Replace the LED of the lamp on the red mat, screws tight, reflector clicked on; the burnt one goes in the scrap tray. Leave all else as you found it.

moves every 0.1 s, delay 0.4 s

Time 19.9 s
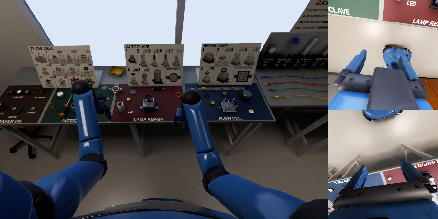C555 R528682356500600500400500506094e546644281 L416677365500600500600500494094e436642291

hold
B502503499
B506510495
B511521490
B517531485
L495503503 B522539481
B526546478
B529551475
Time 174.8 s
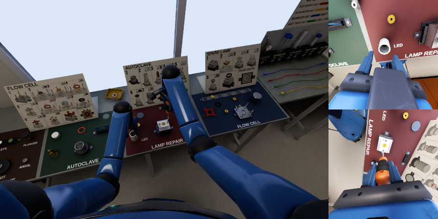C555 R507667375500600500429501571032e533628302 L453700356499600500599501489056e448648276

R498499499500442500500
R498499499500442500500
R498500499500441500500
R498499498500441500500
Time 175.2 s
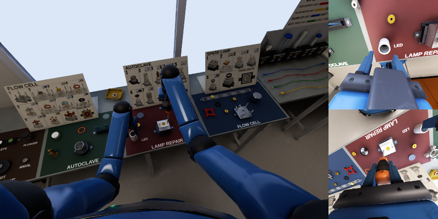C555 R506667375500600500401501489032e533628303 L453700356499600500599501489056e448648276

R498499497500441500500
R499500497500441500500
R500500497500446500500
R500499498500467500500
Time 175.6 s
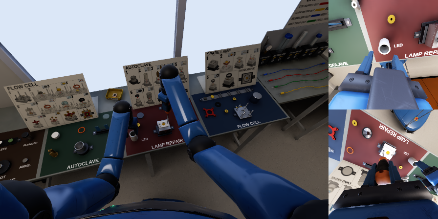C555 R505667375500600500446500416032e533628303 L453700356499600500599501489056e448648276

R500499499500488500500
hold
hold
R500499500500480500500
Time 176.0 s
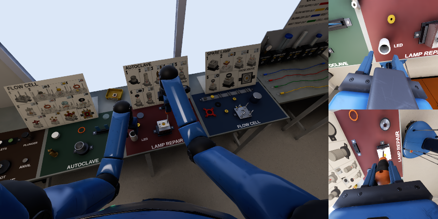C555 R505667374500600500530500405032e533629302 L453700356499600500599501489056e448648276

R499500499500463500500
R499504499500473500500
R500507500500495500500
R500505501500524500500
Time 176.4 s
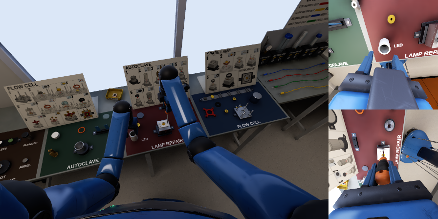C555 R505667374500600500540500408032e533629302 L453700356499600500599501489056e448648276

R500503502500547500500
R500503502500557500500
R500503502500559500500
R501503502500560500500
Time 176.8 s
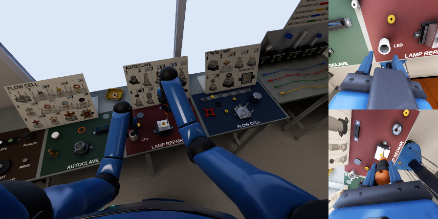C555 R504668374500600500568500427032e532629302 L453700356499600500599501489056e448648276

R501503502500560500500
R502503501500560500500
R502503501500559500500
R502503500500560500500
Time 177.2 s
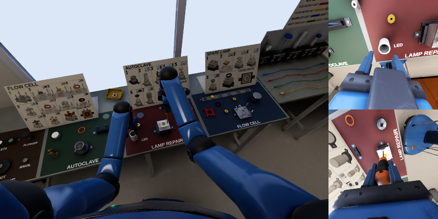C555 R504668375500600500496500400032e532628303 L453700356499600500599501489056e448648277

R502503500500560500500
R502503500500559500500
R502503499500559500500
R502503499500560500500
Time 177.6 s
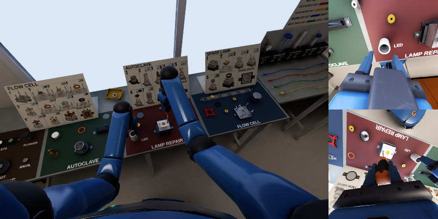C555 R505668376500600500419500441032e533628303 L453700356499600500599501489056e448648277

R502503499500560500500
R501503498500560500500
R501503498501560500500
R500503498501559500500
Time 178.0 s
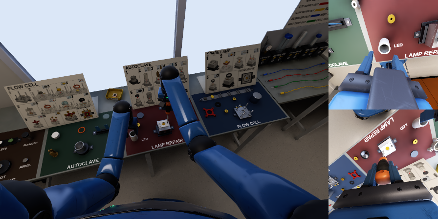C555 R506668375500600500403501526032e533628303 L453700356499600500599501489056e448648277

R500503498500560500500
R499503499500560500500
R499503499500559500500
R499503499500559500500
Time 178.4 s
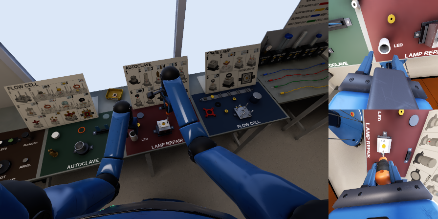C555 R506668375500600500460500592032e533629302 L453700356499600500599501489056e448648277

R499502499500555500500
R499498499
R500494500500500500500
R501494501500472500500
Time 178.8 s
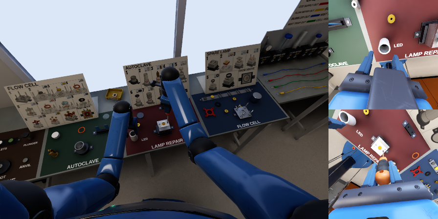C555 R506668374500600500547500588032e533629302 L453700356499600500599501489056e448648277

R502497501500451500500
R502499501500443500500
R501499501500442501500
R500499501500442501500
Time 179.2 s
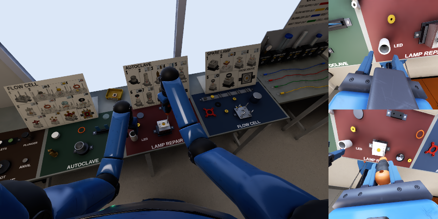C555 R506667373500600500580500560032e533629301 L453700356499600500599501489056e448648276

R500499502500441500500
R500500502500441500500
R499500502500441500500
R499499501500442500500
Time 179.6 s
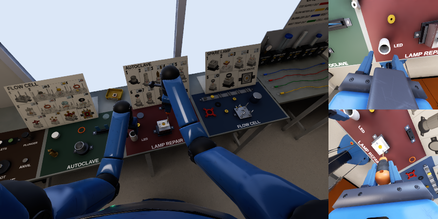C555 R506667374500600500512500599032e533629302 L453700356499600500599501489056e448648276

R499499501500442500500
R499500500500441500500
R498500500500441500500
R498499500500441500500
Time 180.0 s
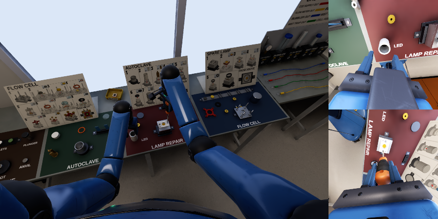C555 R506667375500600500429500571032e533628302 L453700356499600500599501489056e448648276

R498499500500442500500
R498499499500442500500
R498499498500441500500
R499499498500441500500
